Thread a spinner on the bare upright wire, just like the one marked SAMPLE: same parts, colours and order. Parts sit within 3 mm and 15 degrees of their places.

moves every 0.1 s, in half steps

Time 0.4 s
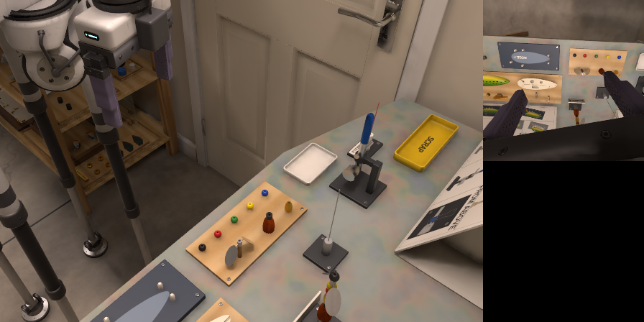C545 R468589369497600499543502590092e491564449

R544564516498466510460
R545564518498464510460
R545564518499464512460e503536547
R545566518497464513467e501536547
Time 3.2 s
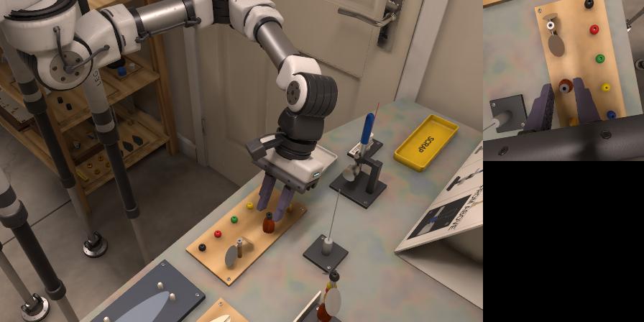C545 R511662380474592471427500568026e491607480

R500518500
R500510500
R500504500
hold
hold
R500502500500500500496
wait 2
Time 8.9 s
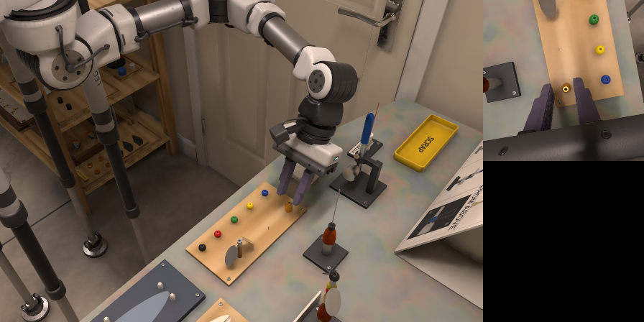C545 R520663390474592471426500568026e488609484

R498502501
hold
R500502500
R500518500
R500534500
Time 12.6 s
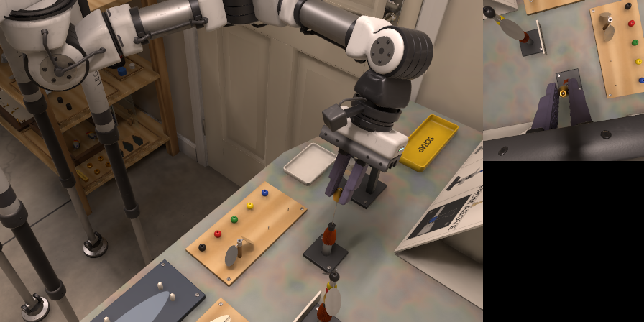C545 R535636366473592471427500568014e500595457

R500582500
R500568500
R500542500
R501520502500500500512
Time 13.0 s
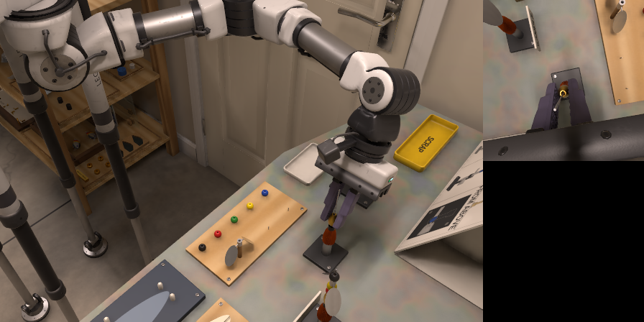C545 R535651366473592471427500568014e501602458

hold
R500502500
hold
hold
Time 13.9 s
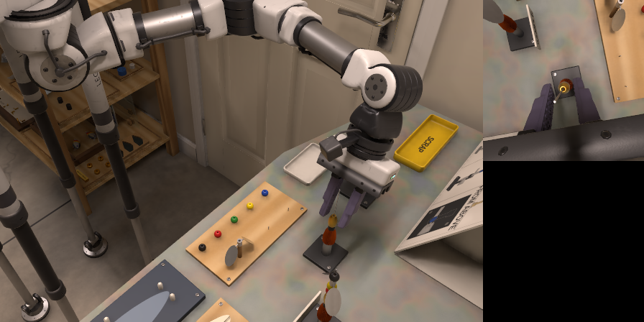C545 R536649367473592471427500568026e501601459

R493436548
R456466560
R426500554
R410522536
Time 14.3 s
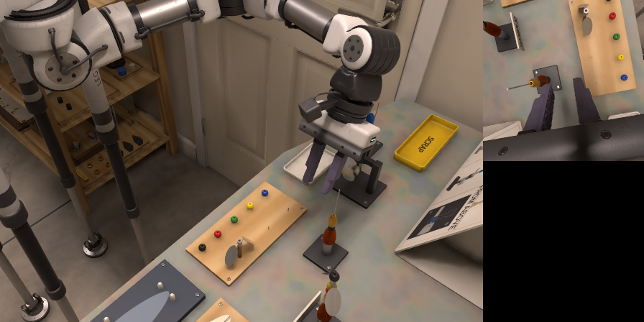C545 R527641379474592471426500568026e496597470

R405542511
R406552491
R408556481
R409558478
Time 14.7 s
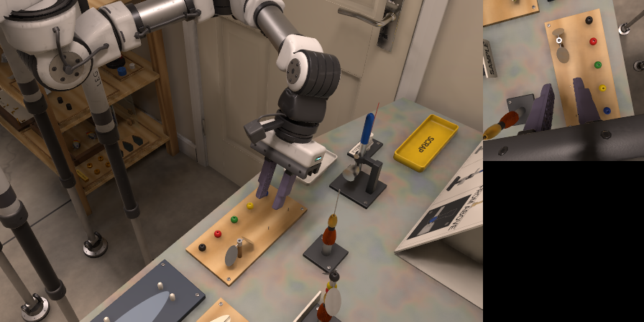C545 R508652377474592471426500568026e491601479

R408558481
R411558486500500500500
R419556494
R430550499
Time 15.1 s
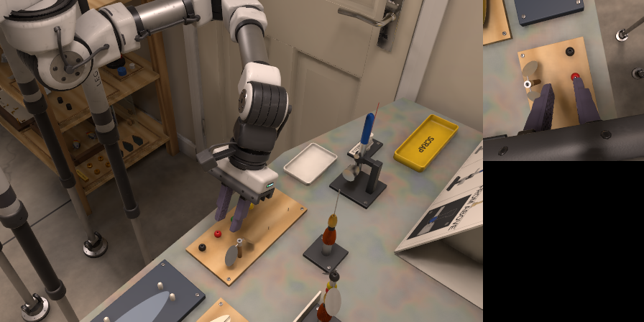C545 R490664375474592471426500568026e490605481

R458530501
hold
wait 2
R500500500
R500502500
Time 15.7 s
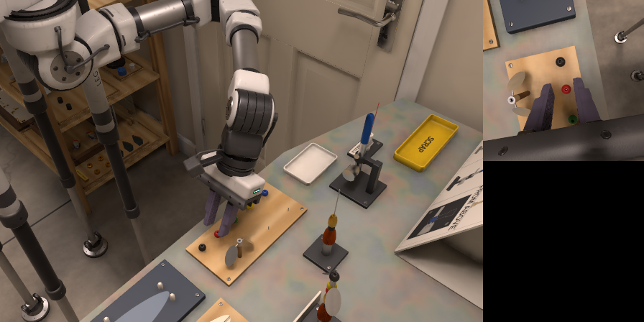C545 R486666375474592471426500568026e490607482

R498512501
R498522501
R498524501
R500520500500500500483
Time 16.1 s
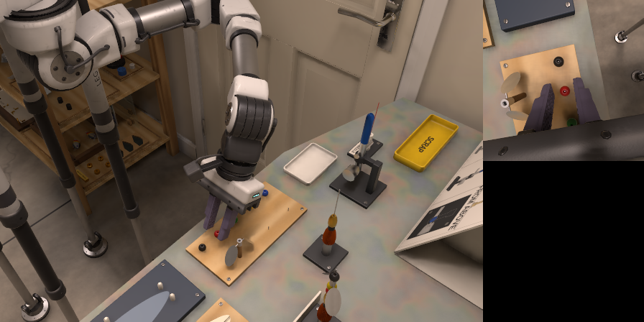C545 R486670375474592471426500568026e490609482

R500514500
hold
R500502500
hold
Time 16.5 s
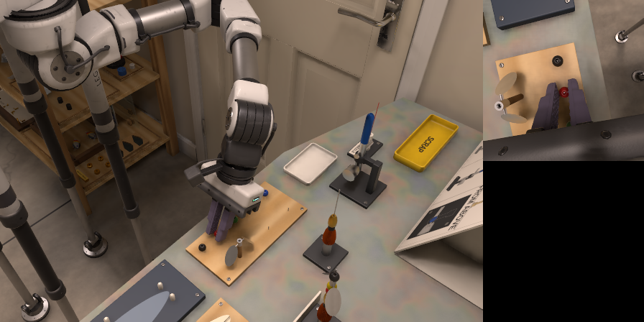C545 R486672375473592471426500568013e490609482

hold
R500500500500500500494
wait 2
R504466498
R510432497
R527410496
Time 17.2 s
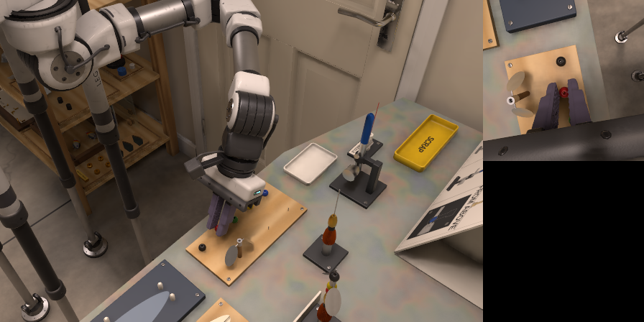C545 R487667375474592471426500568013e490606482

R546408493
R559408489
R565410488
R567412487
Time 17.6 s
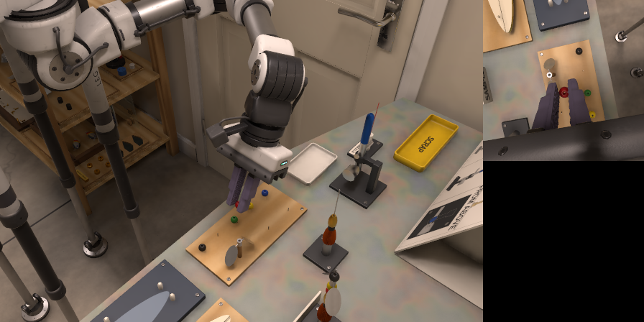C545 R498646373473592471426500568013e492598478

R570414488
R578424486e515462459
R588438483
R598460482
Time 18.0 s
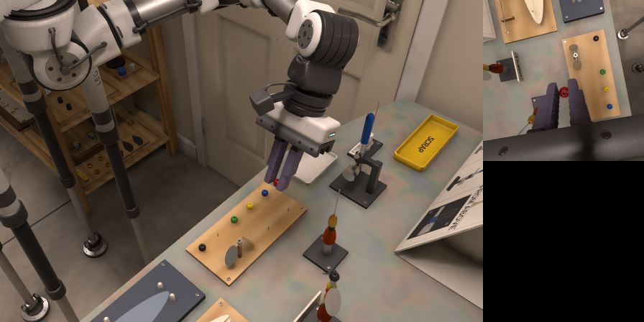C545 R514630370473592471427500568013e495591469

R603480482
R594494482
R578502486
R546506493
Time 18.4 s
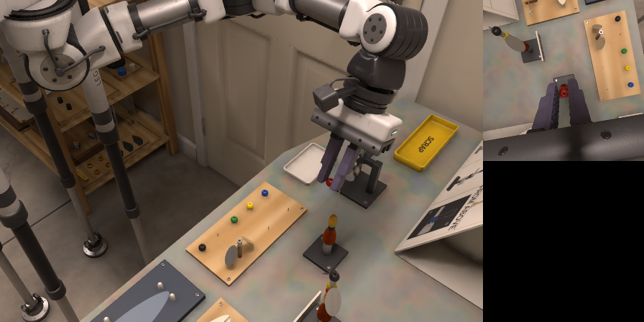C545 R531627367473592471427500568013e500591457

hold
hold
hold
R500506500
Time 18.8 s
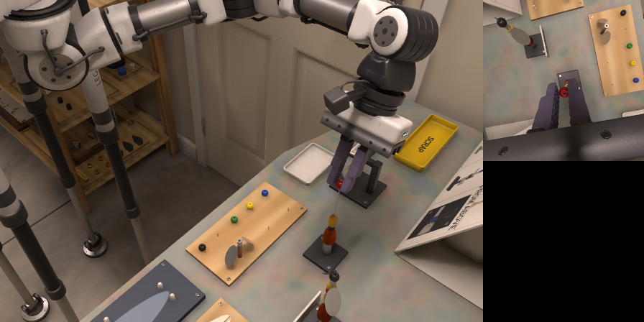C545 R535627366474592471426500568013e500591456

R502514499
R500522500
R500528500
R500542500
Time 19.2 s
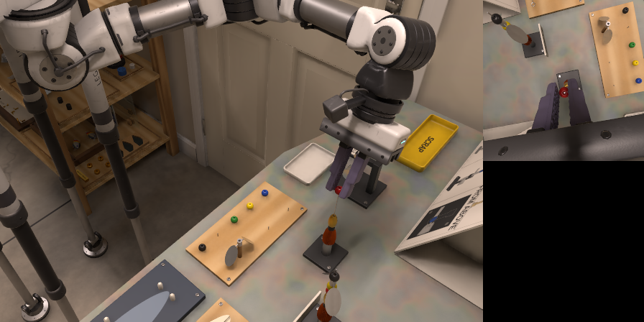C545 R535631366473592471426500568013e500593456

R500556500
R500560500
R500552500
R500534500
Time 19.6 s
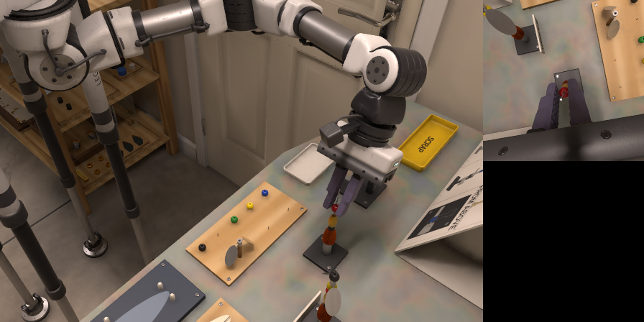C545 R535643366473592471426500568013e501599458

R500516500500500500513
R500506500
hold
hold
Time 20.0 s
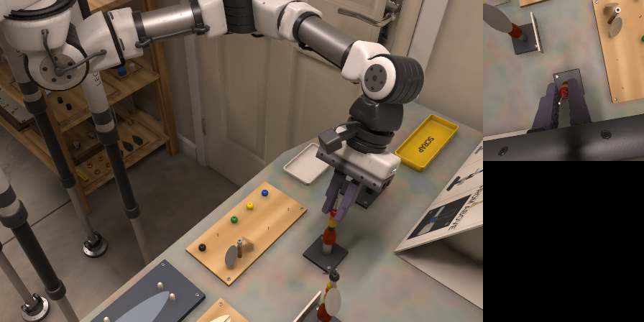C545 R535645366473592471426500568013e501600458

hold
hold
hold
hold
R512468519
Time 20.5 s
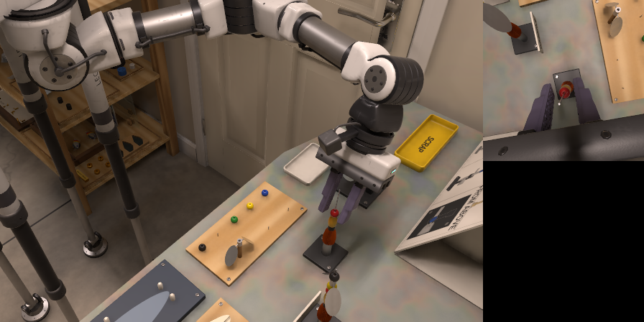C545 R535645366473592471426500568026e501600458

R517442539
R488454557
R446492562e466492580
R425532555e462508586
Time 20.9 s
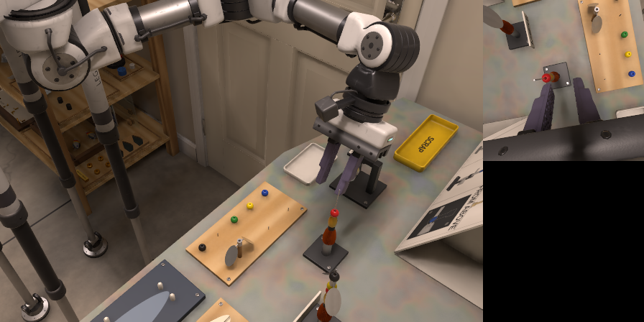C545 R532638376474592471426500568026e497597467

R421556544
R423570534
R424574531
R425572533
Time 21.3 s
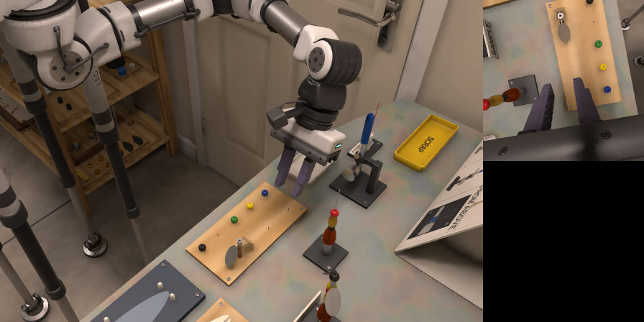C545 R517651384474592471426500568026e490602481

R427572534
R433566531
R444558528
R466534517
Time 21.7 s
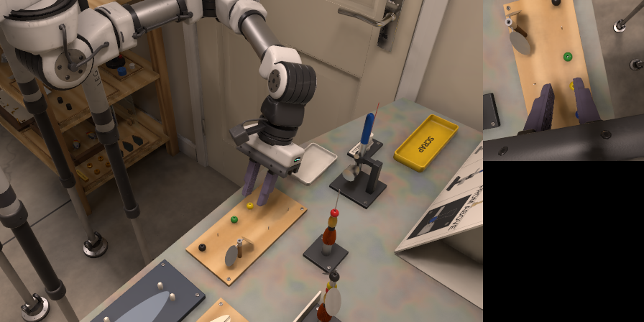C545 R503665391474592471426500568026e483609491

R487512506
hold
hold
R502512499
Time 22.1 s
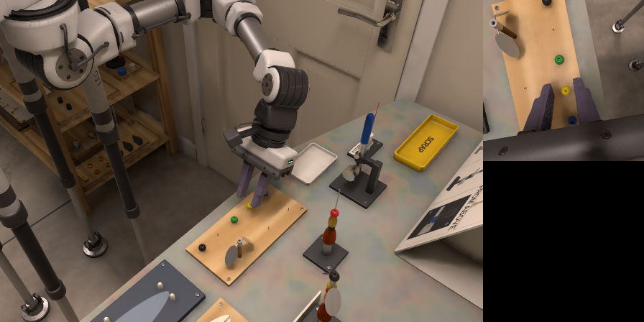C545 R501666392473592471426500568026e482610492

R503524501
R500528500
R500522500500500500483
R500512500
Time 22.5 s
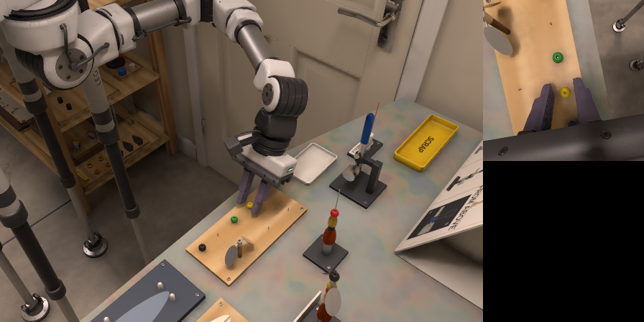C545 R501671392473592471426500568026e482612492

R500506500
hold
hold
hold
hold
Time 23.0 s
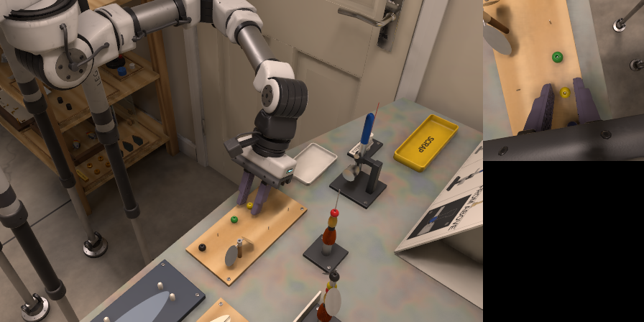C545 R501672392473592471426500568026e482613492

hold
hold
hold
R502470499500500500494
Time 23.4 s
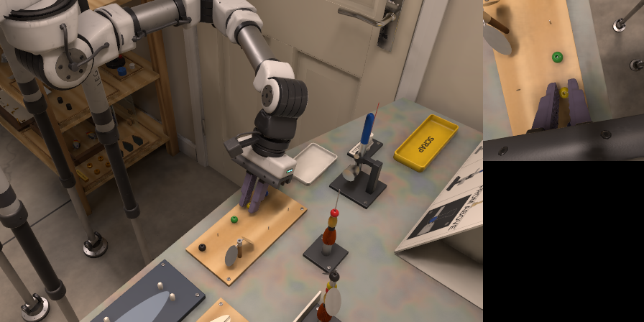C545 R501671392473592471426500568013e482613492

R505438497
R517416489
R530410479
R539410470
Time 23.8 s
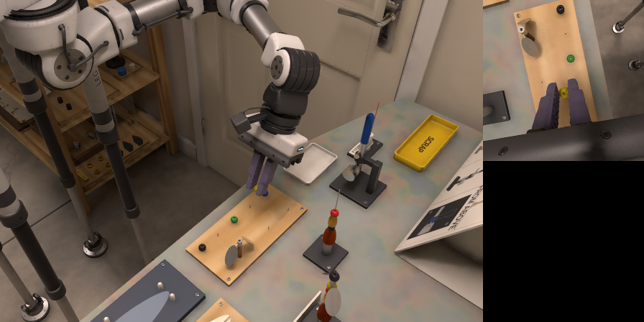C545 R506654389474592471426500568013e484605490

R543412465
R545414464
R548416465
R554422460
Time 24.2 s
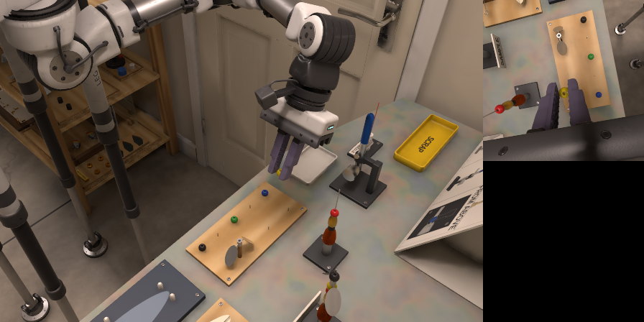C545 R515636381473592471427500568013e490597480

R560432455
R570452447
R574474443
R570490447
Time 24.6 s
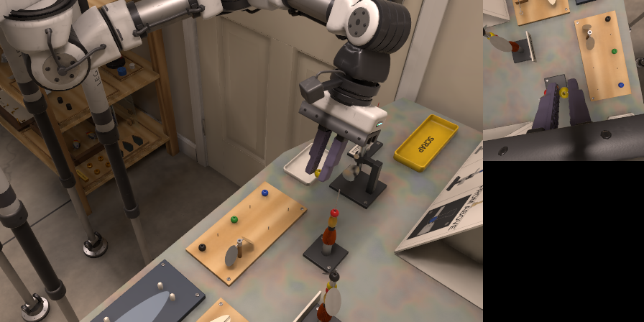C545 R528627372473592471427499568013e497592464

R557500458
R533504477
R512504492
hold
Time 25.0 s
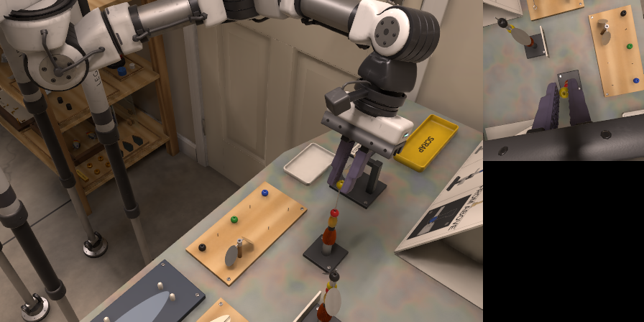C545 R535627366473592471426500568013e500592456

hold
R500508500
R500518500
R500532500
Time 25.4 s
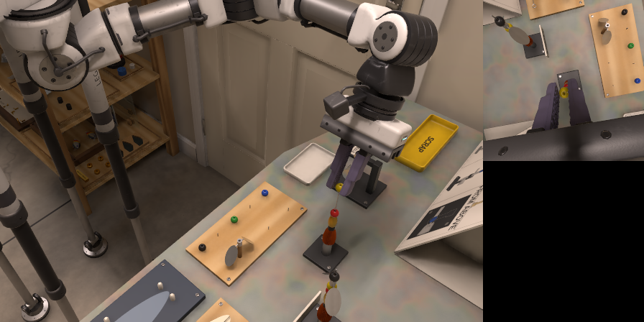C545 R535630366473592471427500568013e500593456

R501542502e501512506
R501552502
R500556500
R500542500
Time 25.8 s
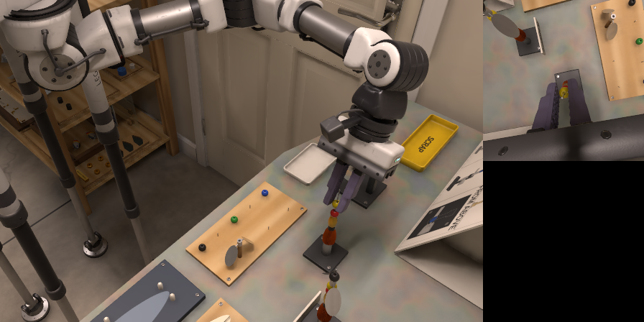C545 R535640366473592471427500568013e500597457

R500520500500500500513
R500506500
hold
hold
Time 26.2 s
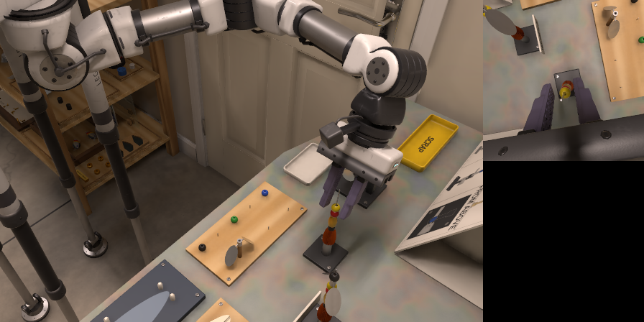C545 R535642366473592471426500568026e501598458

hold
hold
R512468519
R516442541
R485450559
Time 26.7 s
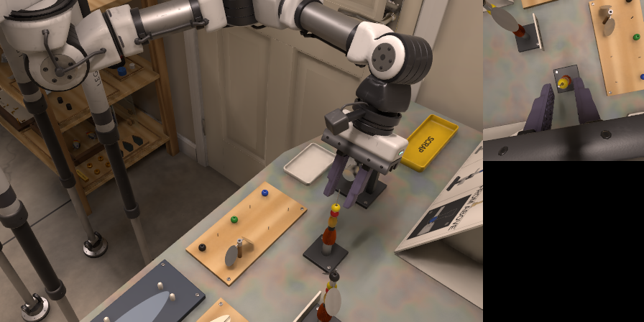C545 R537636370473592471426500568026e500595459

R441484561
R417518535
R411538500
R411552468
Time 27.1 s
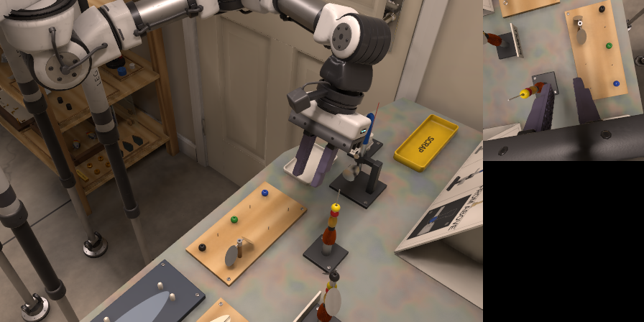C545 R525636378474592471426500568026e494596472

R417558454
R420560451
R421562454500500500500
R427560465
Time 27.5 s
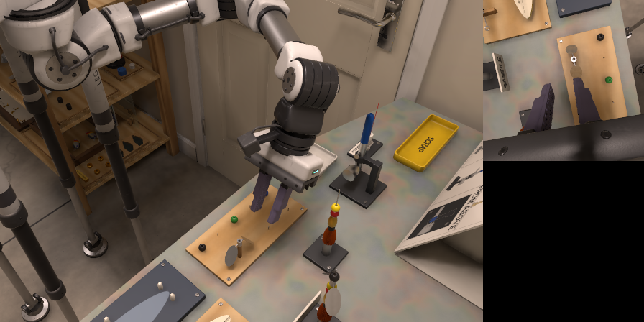C545 R508648369473592471426500568026e495600471

R437554477
R462534490
hold
hold
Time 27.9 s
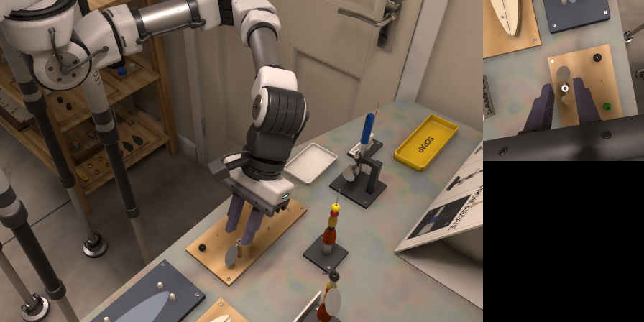C545 R497657365474592471426500568026e496603471

hold
hold
R500512500
R500524500e500502500
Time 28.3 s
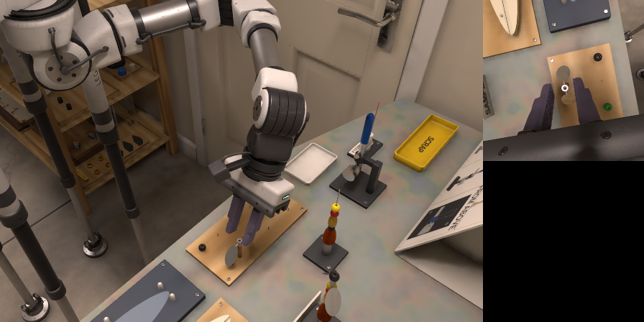C545 R497659365474592471426500568026e496603471

R501528502e501506497
R501520502500500500480
R500512500
R500508500
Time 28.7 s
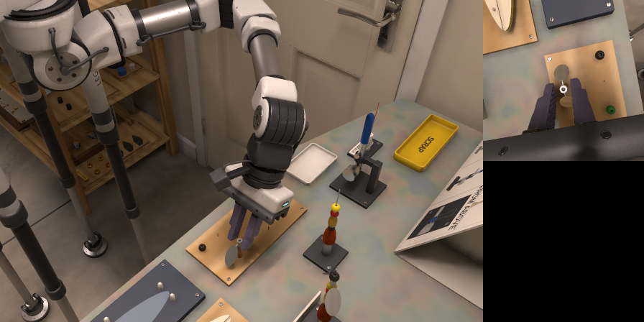C545 R497663365473592471426500568012e496605471

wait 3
R500502500500500500497
hold
hold
R503466501
R509432504
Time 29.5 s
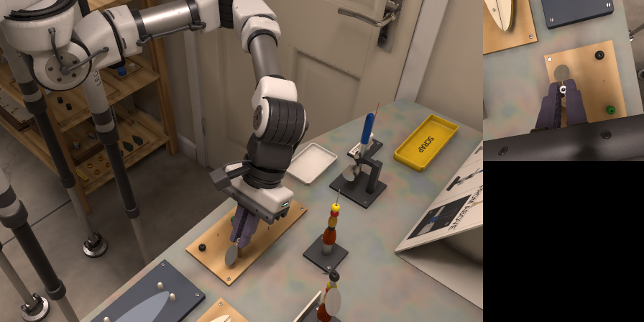C545 R497661365473592471426500568008e496604471

R529412514
R551414526
R566418534
R571422536
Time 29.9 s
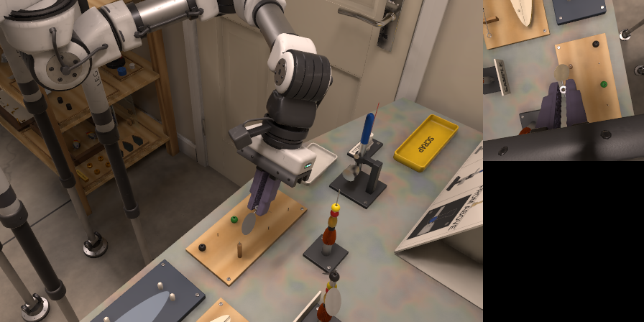C545 R506643370474592471426500568008e494597473

R572424538
R575428530
R583448506
R590474478
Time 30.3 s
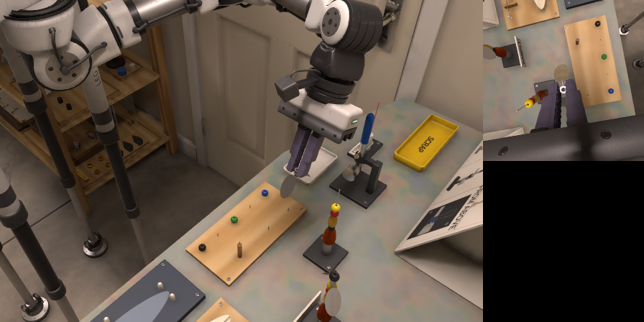C545 R523628375473592471426500568008e495592470

R582494457
R565502455
R536504469
hold
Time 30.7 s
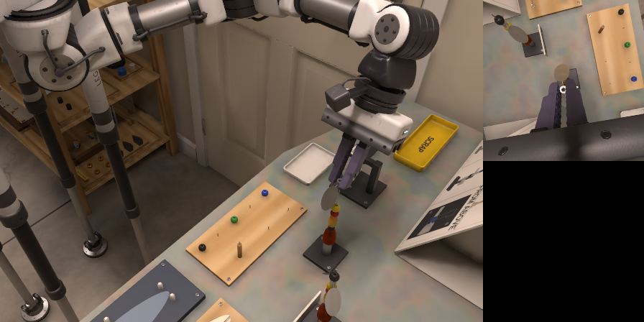C545 R536627367473592471427500568008e500592456

hold
R500502500
hold
R500508500
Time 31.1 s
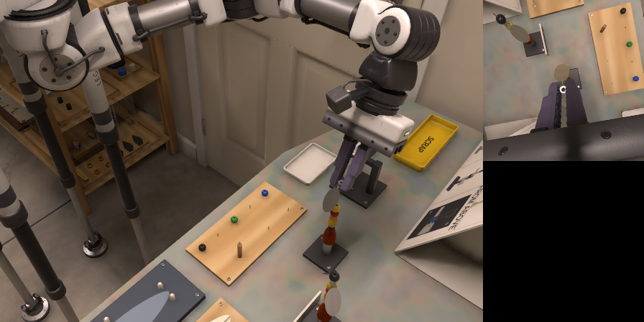C545 R536628367473592471426500568008e500592456

R500514500
R500522500
R500530500
R500540500
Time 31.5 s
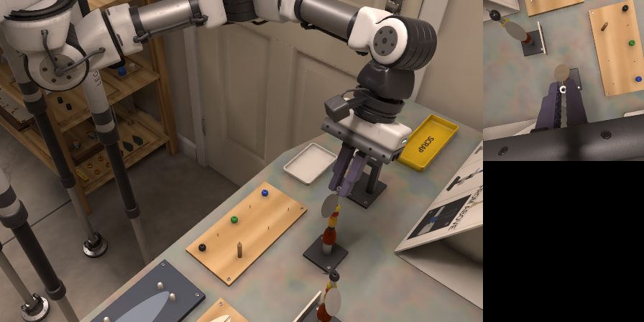C545 R536631367473592471426500568008e500594457

R500544500
R500532500
R502516499500500500518
R500506500
